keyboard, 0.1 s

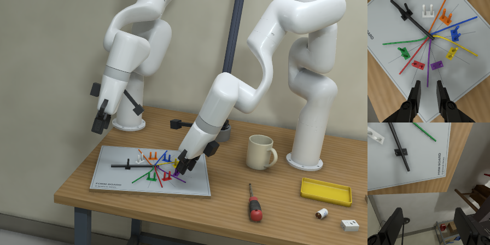R -193 597 1318, -23 94 -25, -3 -26 -96, 89. L 70 684 1289, -31 94 18, 61 5 79, 30. Camera 1556, 3 39 92, 100 -9 0

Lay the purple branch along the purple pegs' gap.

L> a1 f2
